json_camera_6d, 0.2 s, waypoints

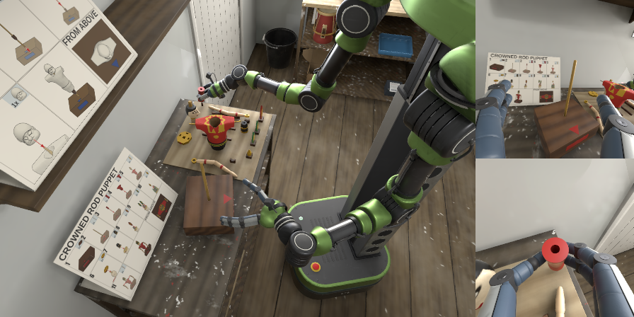R -173 -309 1543, -69 1 72, 51 -70 50, 20, tips 0 -18 144, 12 18 146, -12 20 146. L -3 129 979, -89 -27 36, 44 -73 53, 126, tips 0 75 145, 12 -74 147, -12 -74 147. Base. Camera 1877, -4 -60 -80
{"right": {"position": [-0.173, -0.309, 1.543], "rotation": [-0.512, -0.717, -0.473, 0.512, -0.697, 0.502], "gripper": 0.020, "thumb": [0.000, -0.018, 0.144], "index": [0.012, 0.018, 0.146], "middle": [-0.012, 0.020, 0.146]}, "left": {"position": [-0.003, 0.129, 0.979], "rotation": [-0.117, -0.629, -0.768, 0.435, -0.728, 0.530], "gripper": 0.126, "thumb": [0.000, 0.075, 0.145], "index": [0.012, -0.074, 0.147], "middle": [-0.012, -0.074, 0.147]}, "base": [0.000, 0.000, 0.000]}

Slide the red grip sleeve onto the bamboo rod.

{"right": {"position": [-0.172, -0.303, 1.506], "rotation": [-0.523, -0.702, -0.483, 0.481, -0.711, 0.514], "gripper": 0.005, "thumb": [0.000, 0.002, 0.135], "index": [0.012, 0.001, 0.139], "middle": [-0.012, 0.002, 0.140]}, "left": {"position": [-0.003, 0.129, 0.979], "rotation": [-0.117, -0.628, -0.769, 0.435, -0.729, 0.529], "gripper": 0.126, "thumb": [0.000, 0.075, 0.145], "index": [0.012, -0.074, 0.147], "middle": [-0.012, -0.074, 0.147]}, "base": [0.000, 0.000, 0.000]}
